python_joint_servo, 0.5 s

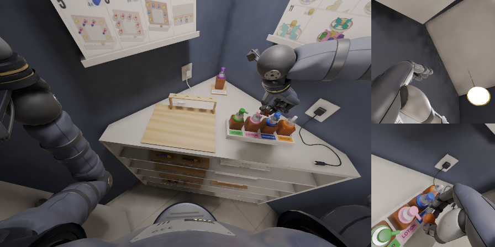R joints 132 51 -127 123 -93 103 -40, 439 -318 1057, 0 1 -100, 19 -98 -1, 14, tips 15 30 124, 24 59 125, 6 58 125, -10 43 56, -22 42 51. L joints 30 12 8 141 -29 1 111, 344 219 1435, 32 -63 70, 20 -68 -71, 96, tips 15 12 123, 21 -106 124, 4 -106 125, -13 -107 122, -28 -104 102. Torso joints 689. Camera 126 -3 1394, 62 -3 -78, -4 -100 0
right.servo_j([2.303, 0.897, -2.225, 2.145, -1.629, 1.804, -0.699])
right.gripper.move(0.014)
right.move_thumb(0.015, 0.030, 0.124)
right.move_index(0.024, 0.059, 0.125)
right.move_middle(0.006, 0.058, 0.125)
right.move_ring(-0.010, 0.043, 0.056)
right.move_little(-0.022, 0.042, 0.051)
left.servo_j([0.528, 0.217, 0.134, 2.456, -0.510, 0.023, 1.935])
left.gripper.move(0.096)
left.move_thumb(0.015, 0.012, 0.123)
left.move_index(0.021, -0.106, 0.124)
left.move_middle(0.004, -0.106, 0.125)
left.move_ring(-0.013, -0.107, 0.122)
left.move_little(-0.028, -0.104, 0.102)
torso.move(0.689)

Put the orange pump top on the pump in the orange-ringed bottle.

right.servo_j([2.368, 1.224, -2.309, 2.068, -1.896, 1.814, -1.064])
right.gripper.move(0.000)
right.move_thumb(0.016, 0.044, 0.120)
right.move_index(0.022, 0.051, 0.122)
right.move_middle(0.006, 0.051, 0.121)
right.move_little(-0.021, 0.041, 0.052)
left.servo_j([0.527, 0.215, 0.135, 2.455, -0.510, 0.024, 1.935])
